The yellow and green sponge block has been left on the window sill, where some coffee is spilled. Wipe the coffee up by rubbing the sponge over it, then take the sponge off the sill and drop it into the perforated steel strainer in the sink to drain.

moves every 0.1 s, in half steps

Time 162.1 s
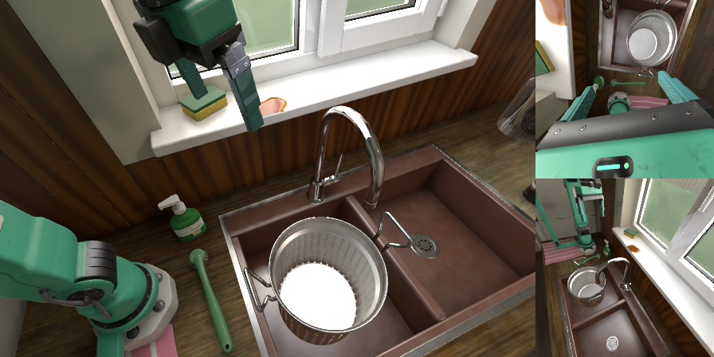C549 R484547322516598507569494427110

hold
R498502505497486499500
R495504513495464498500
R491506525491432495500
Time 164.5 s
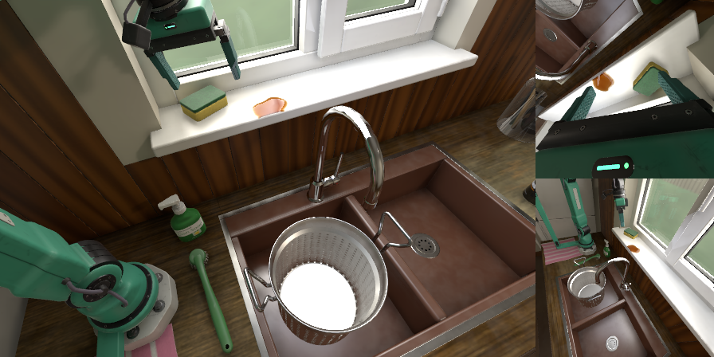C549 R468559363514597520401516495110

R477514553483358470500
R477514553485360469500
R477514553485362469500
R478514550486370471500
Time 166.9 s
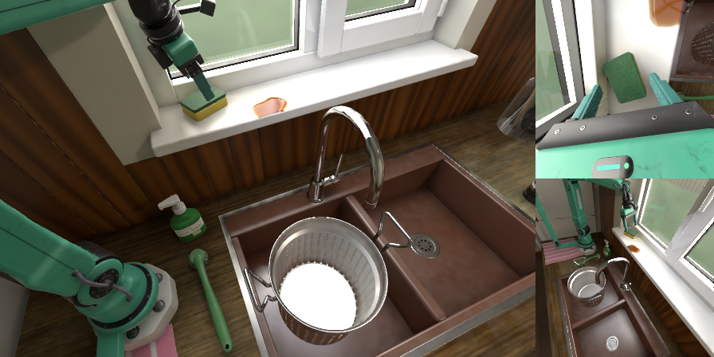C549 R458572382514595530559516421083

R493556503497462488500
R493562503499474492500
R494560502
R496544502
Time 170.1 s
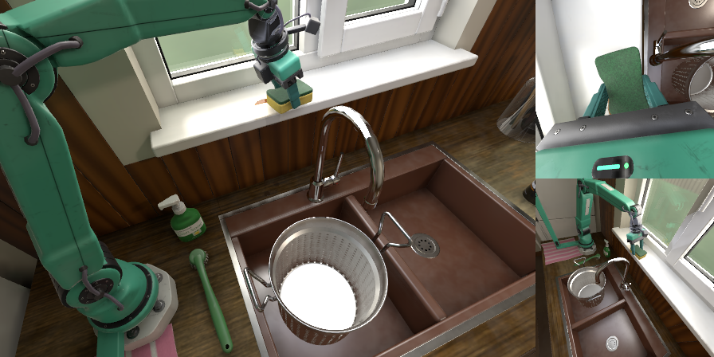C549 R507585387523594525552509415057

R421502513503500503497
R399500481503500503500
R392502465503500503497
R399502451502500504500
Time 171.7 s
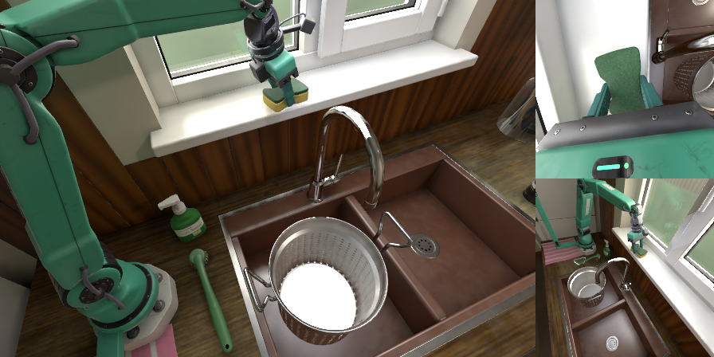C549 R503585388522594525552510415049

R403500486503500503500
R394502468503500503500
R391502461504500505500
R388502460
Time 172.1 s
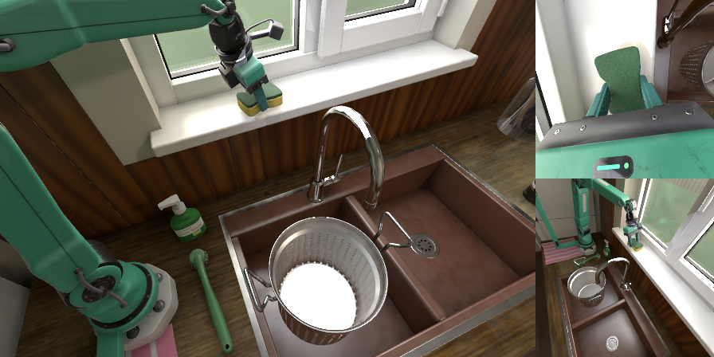C549 R487585383521594527552513416049

R390502459502500506500
R398502462502500506500
R408502467
R437502479500500504500
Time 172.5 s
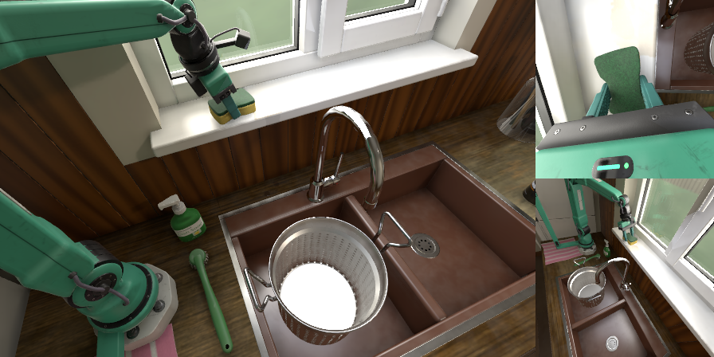C549 R472585377519594529552516416049

R463502489
hold
hold
R496502502500500500500
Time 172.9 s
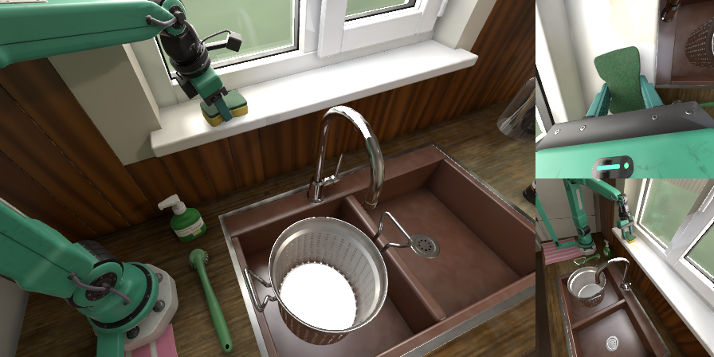C549 R469585376518594529552516416049

hold
hold
hold
R509478481499502498500
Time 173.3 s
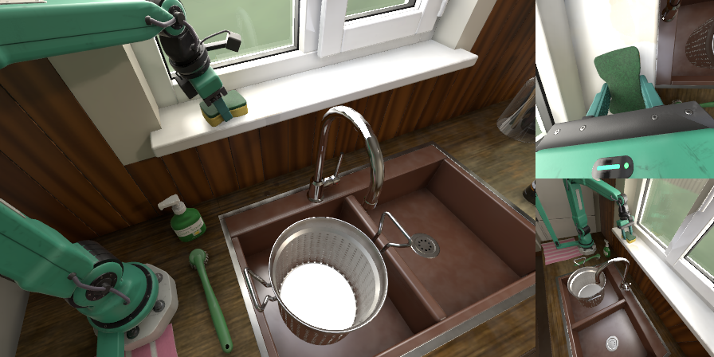C549 R469585376518594529552516416049

R521458457499506498500
R539450423499516498500
R555458397499526498500
R568476377499534498497
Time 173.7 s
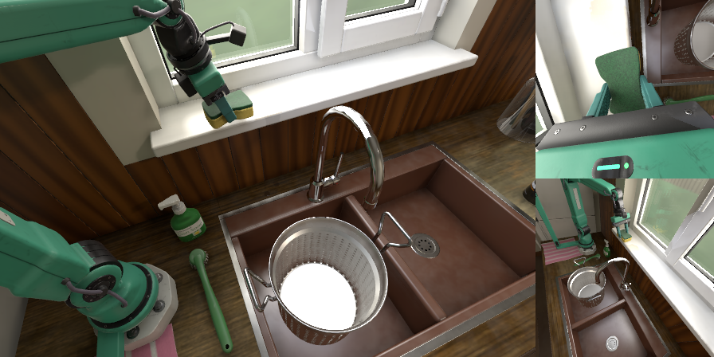C549 R473579367520594527547515413049

R577492366499540498500
R583512366499542498500
R588530368499544498500
R592548377499544498500
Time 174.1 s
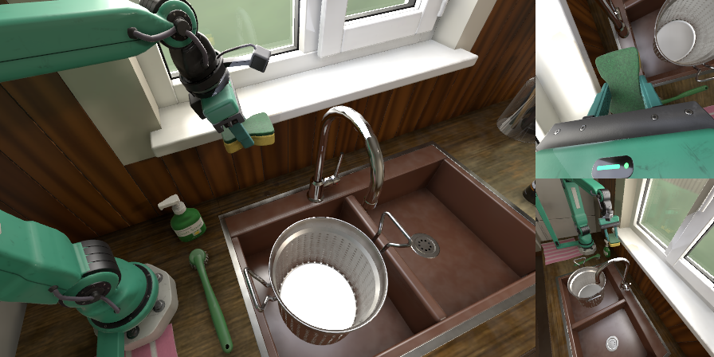C549 R485579348527594522527515405047

R594564383500544500500
R594578392500544500500
R593588396500542500500
R593592401500542500500
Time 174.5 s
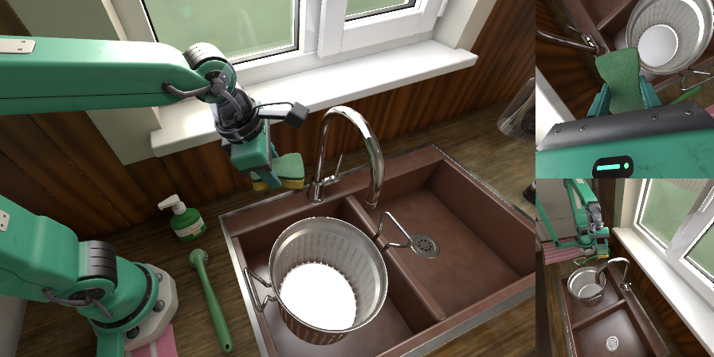C549 R499590331531594515504515401047

R592594403502540499500
R587600407502540499500
R583604413502538499500
R576612423502534499500
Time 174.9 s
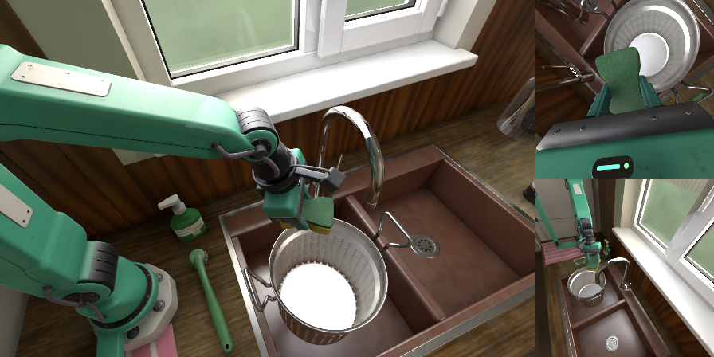C549 R514607316533594509480516403047

R567620433502528499500
R558626446502522499500
R548628459502516499500
R538628471502512499500
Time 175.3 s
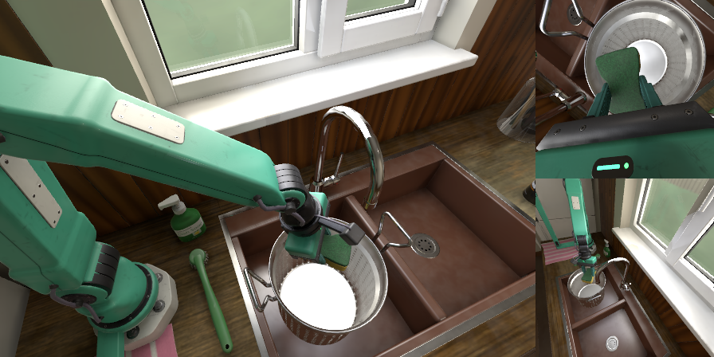C549 R522624309534594506470517406047

R529626481
R522622491
R518616497
R514604498
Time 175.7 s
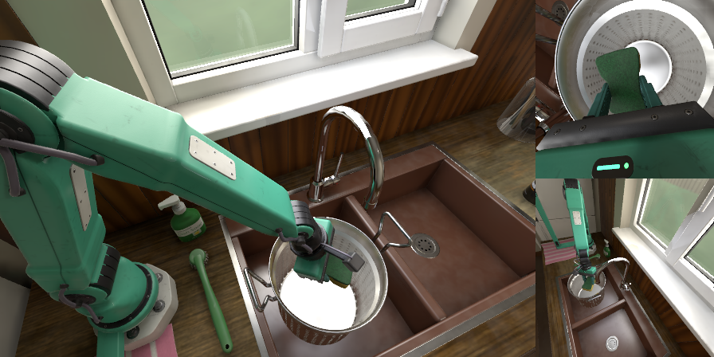C549 R526643307534594505467517407047

R511586500
R506558500500500500500
hold
hold
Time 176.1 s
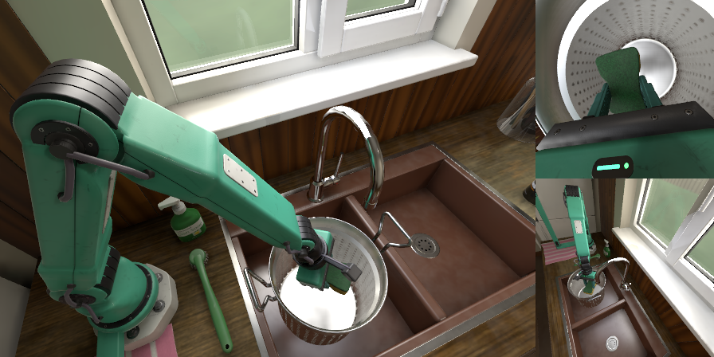C549 R528655307534594505467517407047

hold
hold
R500500500500500500538
hold
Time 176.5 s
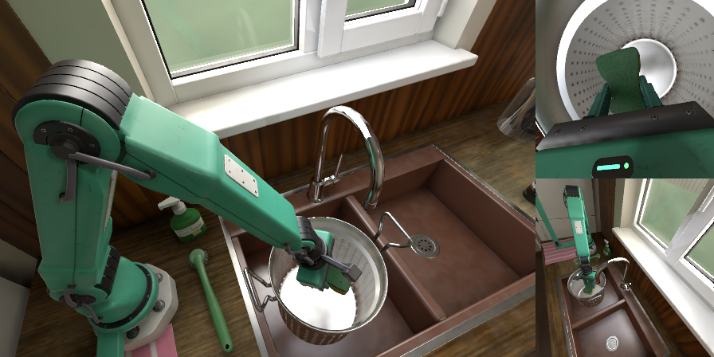C549 R528655307534594505467517407047

hold
hold
hold
hold
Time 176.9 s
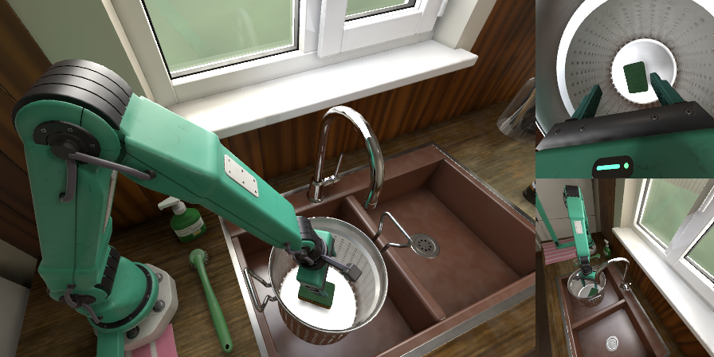C549 R528655307534594505467517407085

R500496500
R496472500
R490444498
R484414498
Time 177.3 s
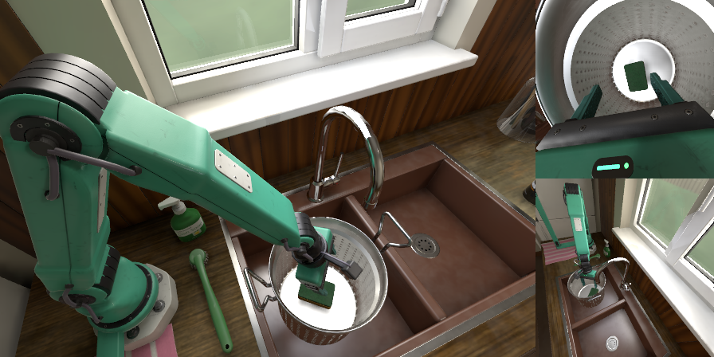C549 R527650307534594505467517407085

R481394497
R479382496
R477378497
R477378497
